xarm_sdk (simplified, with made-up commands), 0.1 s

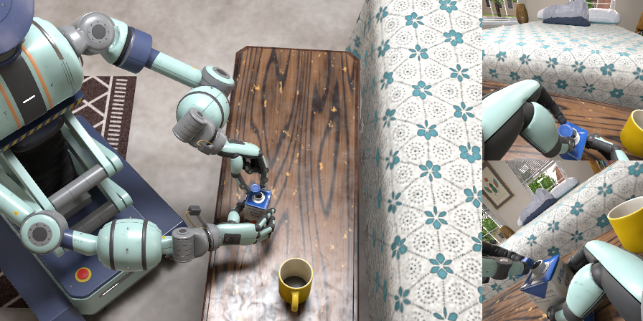R 599 287 579, -38 85 -37, 91 41 -1, 52, tips 15 14 124, 21 84 129, 4 78 126, -12 81 122. L 581 298 658, 55 -17 -82, -30 -96 0, 13, tips 16 -26 124, 15 -64 125, 7 -45 63, -10 -43 56. Camera 1262 -309 2126, -43 36 -83, 66 75 -2
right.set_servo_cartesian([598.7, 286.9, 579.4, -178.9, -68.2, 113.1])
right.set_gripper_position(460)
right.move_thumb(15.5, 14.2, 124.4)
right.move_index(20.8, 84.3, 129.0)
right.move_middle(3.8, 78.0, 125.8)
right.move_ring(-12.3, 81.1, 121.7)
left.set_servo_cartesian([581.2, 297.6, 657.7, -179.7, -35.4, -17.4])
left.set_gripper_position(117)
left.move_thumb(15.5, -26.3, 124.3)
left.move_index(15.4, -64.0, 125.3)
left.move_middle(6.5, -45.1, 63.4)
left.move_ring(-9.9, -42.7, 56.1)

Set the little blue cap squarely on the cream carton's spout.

right.set_servo_cartesian([599.0, 286.8, 578.8, -178.8, -68.2, 113.0])
right.set_gripper_position(327)
right.move_thumb(14.3, 37.2, 119.6)
right.move_index(20.8, 85.3, 128.0)
right.move_middle(4.5, 62.4, 122.2)
right.move_ring(-12.3, 80.1, 121.7)
left.set_servo_cartesian([585.8, 298.1, 657.5, -179.7, -35.5, -17.3])
left.set_gripper_position(0)
left.move_thumb(16.3, -33.2, 123.0)
left.move_index(16.1, -57.6, 124.1)
left.move_middle(6.5, -44.9, 63.3)
left.move_ring(-9.8, -42.8, 56.0)
